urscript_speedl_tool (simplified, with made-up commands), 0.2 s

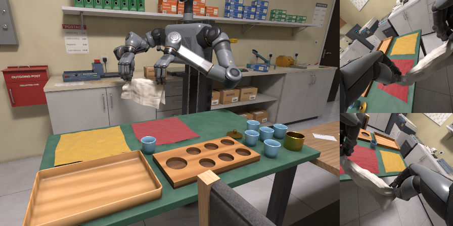R -213 183 1066, 6 100 -2, -34 0 -94, 0, tips 17 42 122, 24 56 124, 6 55 123, -13 53 121. L -48 185 994, -4 100 2, 44 0 90, 0, tips 15 -40 124, 24 -52 126, 6 -52 125, -13 -48 121. Base. Camera 381, 0 34 94, 100 -1 0

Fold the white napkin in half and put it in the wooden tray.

right: speedl(in_tool([0.000, 0.000, 0.000, 0.00, 0.00, 0.00]), a=5)
right: rq_move(254)
right: set_thumb([0.000, 0.000, 0.000])
right: set_index([0.000, 0.000, 0.000])
right: set_middle([0.000, 0.000, 0.000])
right: set_ring([0.000, 0.000, 0.000])
left: speedl(in_tool([0.000, 0.000, 0.000, 0.00, 0.00, 0.00]), a=5)
left: rq_move(255)
left: set_thumb([0.000, 0.000, 0.000])
left: set_index([0.000, 0.000, 0.000])
left: set_middle([0.000, 0.000, 0.000])
left: set_ring([0.000, 0.000, 0.000])
set_base([0.000, 0.000, -0.44])
